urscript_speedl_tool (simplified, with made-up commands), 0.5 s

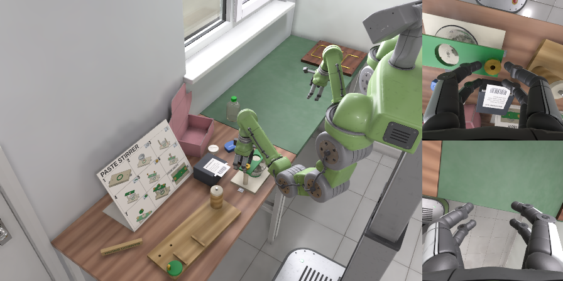R 501 1006 1491, -7 94 33, 28 -30 91, 66, tips 19 -41 147, 18 41 147, -18 41 147, -18 -41 146. L 142 1145 1125, 0 100 0, -42 0 -91, 38, tips 19 27 147, 18 -27 146, -18 -27 147, -18 27 146. Base. Camera 1275, 0 67 75, 100 0 0

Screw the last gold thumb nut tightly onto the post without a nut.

right: speedl(in_tool([0.000, 0.000, 0.000, 0.00, 0.00, 0.00]), a=5)
right: rq_move(121)
right: set_thumb([0.000, 0.000, 0.000])
right: set_index([0.000, 0.000, 0.000])
right: set_middle([0.000, 0.000, 0.000])
right: set_ring([0.000, 0.000, 0.000])
left: speedl(in_tool([0.018, 0.030, 0.001, 0.00, 0.00, -2.12]), a=5)
left: rq_move(178)
left: set_thumb([0.000, 0.000, 0.000])
left: set_index([0.000, 0.000, 0.000])
left: set_middle([0.000, 0.000, 0.000])
left: set_ring([0.000, 0.000, 0.000])
set_base([0.000, 0.000, 0.000])
